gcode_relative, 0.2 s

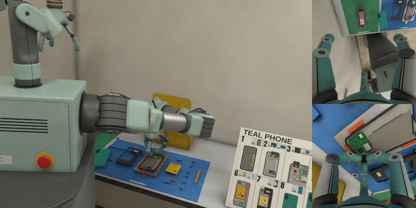R 449 -382 18, 0 0 -100, -8 100 0, 13, tips 0 -14 133, 13 7 132, -12 7 132. L 466 46 495, 0 0 -100, 0 -100 0, 142, tips 0 82 147, 71 -41 147, -71 -41 147. Base. Camera -668 -278 666, 94 -9 -33, -7 -100 7

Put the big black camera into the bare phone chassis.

T1 G91 G1 X0.0 Y0.0 Z0.0 A0.0 B0.0 C0.0 S0.0
T1 M100 (thumb) 0.0 -1.6 1.4
T1 M100 (index) 1.3 1.2 1.0
T1 M100 (middle) -1.7 0.9 0.8
